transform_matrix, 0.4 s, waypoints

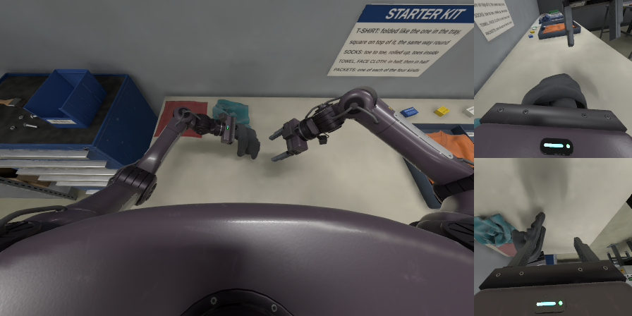R 426 -143 191, 1 58 -82, -100 0 -1, 84. L 525 -56 140, 1 -94 -34, -97 7 -22, 9. Base. Head 0 63. Camera 119 -1 715, 45 0 -89, 0 -100 0
right matrix: 0.011 -1.000 0.009 0.426 -0.816 -0.004 0.578 -0.143 -0.577 -0.013 -0.816 0.191; gripper: 0.084
left matrix: -0.234 -0.972 0.007 0.525 -0.337 0.074 -0.939 -0.056 0.912 -0.222 -0.345 0.140; gripper: 0.009
base: 0.000 0.000 0.000
head: -0.001 1.100

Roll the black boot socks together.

right matrix: 0.011 -1.000 0.008 0.426 -0.816 -0.004 0.578 -0.143 -0.578 -0.013 -0.816 0.191
left matrix: -0.217 -0.976 0.001 0.525 -0.338 0.074 -0.938 -0.055 0.916 -0.204 -0.346 0.128; gripper: 0.010
head: 0.001 1.099
